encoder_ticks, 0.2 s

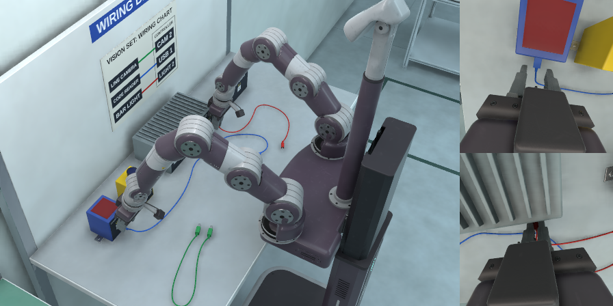R joints 5 46 4 101 2 19 -8, 520 -226 873, 18 0 -98, 1 -100 0, 11. L joints 21 46 -6 109 27 14 -46, 515 340 903, 32 1 -95, 1 -100 0, 38. Torso joints 701. Base. Camera -277 1141 2312, 33 -62 -71, -87 -49 2
2105,2566,2089,3200,2076,2268,1958,11,2292,2575,1979,3294,2357,2208,1519,38,701,0,0,2048

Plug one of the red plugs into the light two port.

2104,2571,2087,3192,2075,2274,1960,0,2292,2575,1979,3294,2357,2208,1519,38,701,0,0,2048
